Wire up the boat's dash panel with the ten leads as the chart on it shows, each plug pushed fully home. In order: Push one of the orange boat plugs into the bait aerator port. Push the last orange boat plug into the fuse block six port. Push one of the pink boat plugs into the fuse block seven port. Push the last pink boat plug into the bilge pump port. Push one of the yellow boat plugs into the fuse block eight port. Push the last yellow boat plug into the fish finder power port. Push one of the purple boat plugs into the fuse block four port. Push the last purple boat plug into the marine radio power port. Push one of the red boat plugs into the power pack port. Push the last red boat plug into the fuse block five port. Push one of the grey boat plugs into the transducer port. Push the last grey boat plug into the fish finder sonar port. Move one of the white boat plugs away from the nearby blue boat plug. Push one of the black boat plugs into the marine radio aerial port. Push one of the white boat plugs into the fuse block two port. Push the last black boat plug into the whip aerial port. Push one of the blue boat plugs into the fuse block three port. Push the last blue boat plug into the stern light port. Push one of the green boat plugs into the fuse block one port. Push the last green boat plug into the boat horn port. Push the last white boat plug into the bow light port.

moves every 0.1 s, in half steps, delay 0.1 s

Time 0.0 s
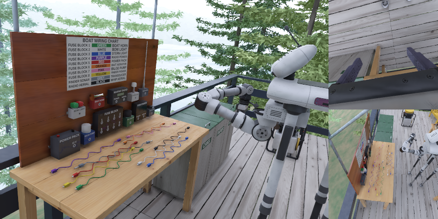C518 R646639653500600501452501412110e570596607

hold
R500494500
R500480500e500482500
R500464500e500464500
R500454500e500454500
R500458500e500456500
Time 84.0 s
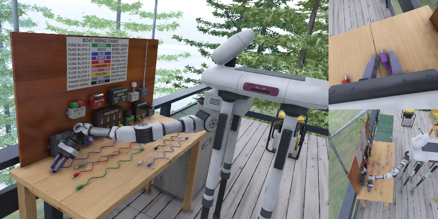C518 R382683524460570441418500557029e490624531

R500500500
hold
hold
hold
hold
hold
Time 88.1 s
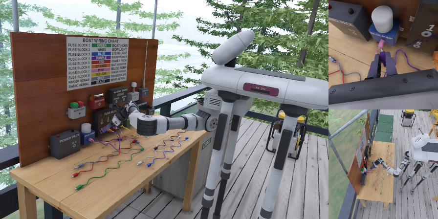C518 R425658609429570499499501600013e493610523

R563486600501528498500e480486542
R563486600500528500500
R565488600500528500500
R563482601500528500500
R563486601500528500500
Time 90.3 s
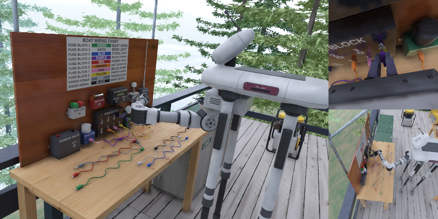C518 R442655668438570536551501586013e482610557

R490500505
R490502505
R490502505
hold
hold
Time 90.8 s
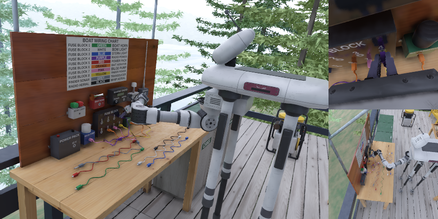C518 R442655668438570535551501586013e482610558

R485502508
R479502512
R475504513
R477504513
R475504513
hold
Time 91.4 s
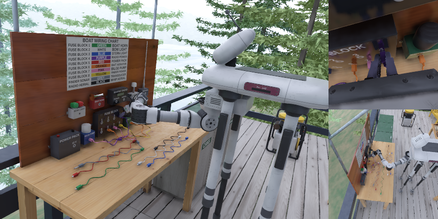C518 R440655669439571535551501586013e481610559

hold
R482504509
R488502504
R496500501
R501500498
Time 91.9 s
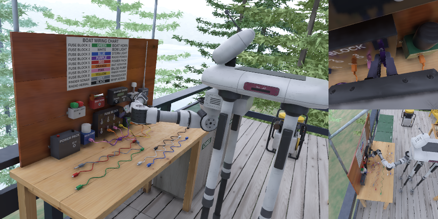C518 R440655669439571535551501586013e481610559

hold
R501500498
hold
hold
R501498498500500500513
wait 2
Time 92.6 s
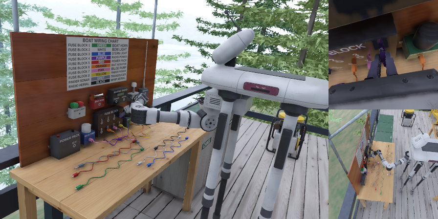C518 R440656669438570536551501586013e481610558

hold
R503500499
hold
R508494496
R521480488
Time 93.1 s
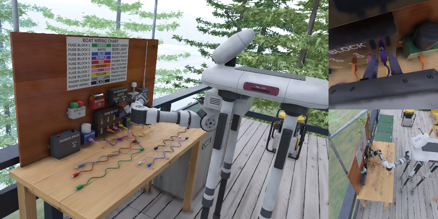C518 R441655669438570536551501586026e481610558

R535464472497498495500e505466474
R547452455493500489500e508458465
R545452435491500484500e512460445
R538460414491500484500
R528484400489500482500
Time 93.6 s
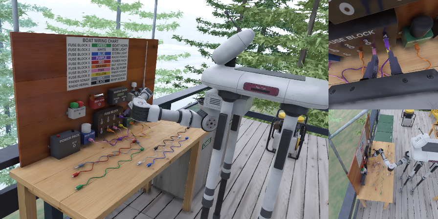C518 R450645658443576533550500586026e483603550

R523518396489500482500
R520546403489500482500
R517562417489500482500
R515558437489500482500
R511546455489500484500
